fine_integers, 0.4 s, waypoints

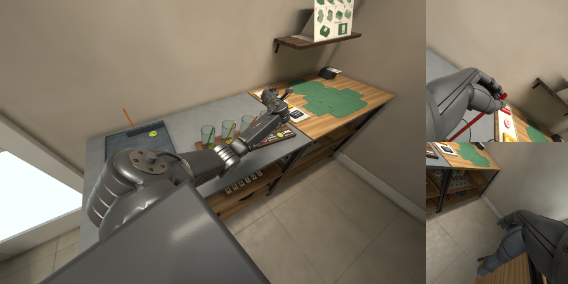R 387 -391 1210, 0 0 -100, 100 0 0, 81, tips 13 -10 103, 18 89 104, 3 90 105, -11 90 102, -24 88 86. L 751 363 1135, 98 16 -12, 16 -99 3, 4, tips 13 -30 105, 21 -47 105, 6 -47 105, -8 -35 51, -18 -33 46. Base. Head 50 48. Camera 103 59 1485, 43 51 -74, 76 -64 0
38716,-39076,120962,-22199,-22195,-5,8060,1253,-1036,10329,1775,8900,10427,331,8963,10528,-1055,8991,10218,-2367,8785,8576,75093,36255,113523,-22747,-2229,-20313,432,1257,-3031,10460,2050,-4718,10541,566,-4727,10537,-849,-3500,5095,-1823,-3316,4642,0,0,0,8704,8391

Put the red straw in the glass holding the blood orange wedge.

38782,-39095,120932,-22205,-22203,0,8060,1252,-1034,10329,1776,8898,10428,330,8961,10529,-1056,8989,10218,-2368,8783,8577,77492,36411,105383,-24922,-2198,-17685,0,1258,-3281,10410,2032,-4583,10516,551,-4543,10465,-858,-3468,5116,-1802,-3315,4640,12,0,0,8700,8390
